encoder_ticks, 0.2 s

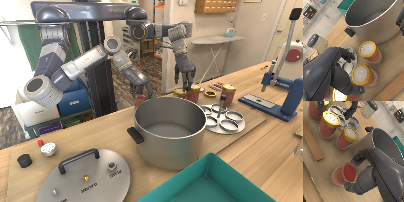R joints 19 62 -74 113 39 -91 48, 419 29 108, 0 0 -100, 86 51 0, 50, tips 15 14 124, 23 80 125, 6 79 125, -10 42 56, -22 42 50. L joints 69 91 -87 116 70 -62 39, 465 223 133, -1 0 -100, -97 24 1, 74, tips 15 -2 124, 23 -91 125, 6 -91 125, -10 -41 66, -21 -39 60. Torso joints 590. Base. Camera 966 -279 450, -72 48 -50, 55 83 0
2266,2759,1210,3336,2497,1016,2594,50,15,14,124,23,80,125,6,79,125,-10,42,56,-22,42,50,2832,3078,1055,3373,2841,1338,2486,74,15,-2,124,23,-91,125,6,-91,125,-10,-41,66,-21,-39,60,590,0,0,2048

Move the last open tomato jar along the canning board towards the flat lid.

2273,2746,1196,3337,2482,1028,2594,36,16,36,120,22,69,124,6,68,123,-10,42,57,-22,42,50,2833,3078,1055,3373,2841,1339,2486,74,15,-2,124,23,-91,125,6,-91,125,-10,-41,65,-22,-39,59,590,0,0,2048
